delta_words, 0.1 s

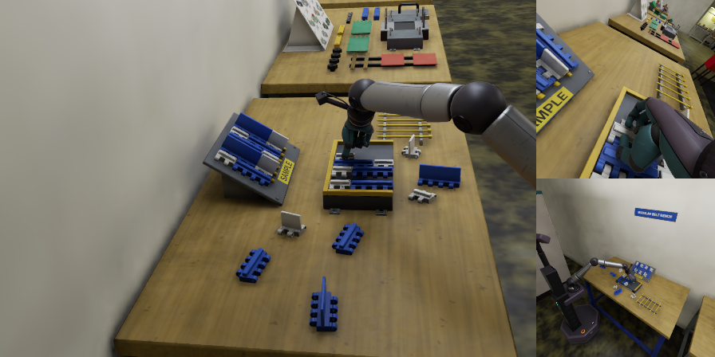R 150 713 1506, -24 97 -3, 21 9 97, 7, tips 17 31 106, 18 63 108, 6 44 67, -10 42 59, -22 40 54. Base. Camera 766, -3 45 89, 100 8 0

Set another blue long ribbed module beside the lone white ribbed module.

R right 0 open 1t500500500i500500500m500500505r500499505l500500503 B500500500
